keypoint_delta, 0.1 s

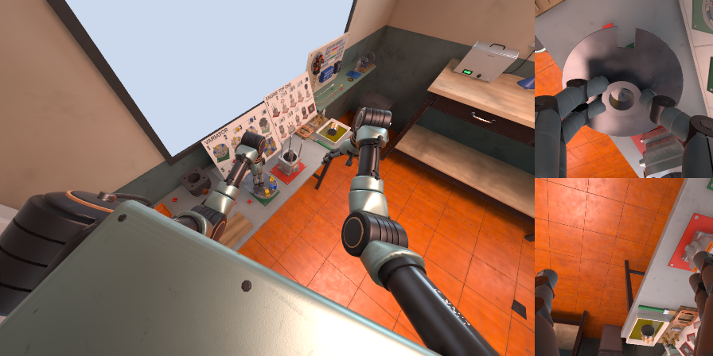R 299 563 432, 2 100 9, -90 -2 44, 126, tips 0 -75 146, 12 74 147, -12 74 147. L -52 693 457, 0 100 0, -30 0 95, 29, tips 0 23 145, 12 -22 146, -12 -23 146. Base. Camera 854, 0 83 56, 100 0 0

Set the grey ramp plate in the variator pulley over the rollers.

R500500500 L532507514505501487496501515t500477491i500518494m500520493 B500500500
